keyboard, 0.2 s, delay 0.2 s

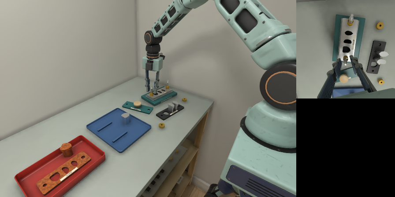R 26 431 823, 0 100 0, 90 0 -44, 34. Base. Camera 514, 1 52 86, 100 -1 0

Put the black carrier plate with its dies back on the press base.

> d16 r15 s17 e3 z38
